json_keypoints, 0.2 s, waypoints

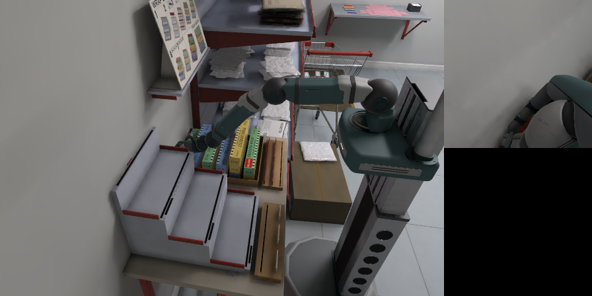R 843 -20 941, 66 55 -52, 52 -83 -21, 0, tips 15 37 124, 16 55 125, 6 43 74. Base. Camera 406 985 1845, 15 -77 -62, -98 -18 -1
{"arm": {"points": [764.3, -85.7, 1003.7, 837.9, -11.7, 943.5, 848.3, -28.3, 939.4], "thumb": [15.2, 36.7, 124.5], "index": [16.5, 54.7, 124.5], "middle": [6.4, 43.4, 73.9]}, "base": [0.0, 0.0, 0.000]}

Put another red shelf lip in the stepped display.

{"arm": {"points": [762.6, -108.5, 1003.1, 838.2, -37.1, 942.3, 848.0, -54.0, 938.0], "thumb": [15.2, 37.0, 124.4], "index": [15.6, 59.7, 126.0], "middle": [6.4, 43.3, 74.0]}, "base": [0.1, 0.0, -0.001]}
